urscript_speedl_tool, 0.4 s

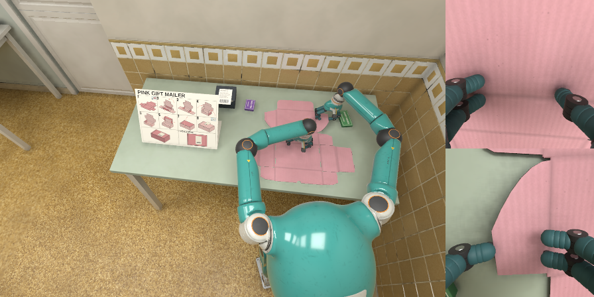R 527 1147 858, -13 99 1, -99 -13 10, 43, tips 0 -32 131, 12 28 131, -12 28 131. L 361 1153 699, 6 98 21, -99 4 11, 75, tips 0 47 145, 12 -45 147, -12 -45 147. Base. Camera 1174, -3 86 51, 100 3 0

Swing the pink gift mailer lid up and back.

speedl(in_tool([-0.001, 0.045, -0.046, 0.00, 0.00, 0.00]), a=5) # right
rq_move(202) # right
set_thumb([0.000, 0.005, -0.004]) # right
set_index([0.000, 0.000, 0.000]) # right
set_middle([0.000, 0.000, 0.000]) # right
speedl(in_tool([0.000, 0.000, 0.000, 0.00, 0.00, 0.00]), a=5) # left
rq_move(104) # left
set_thumb([0.000, 0.000, 0.000]) # left
set_index([0.000, -0.003, -0.001]) # left
set_middle([0.000, 0.000, 0.000]) # left
set_base([0.000, 0.000, 0.000])
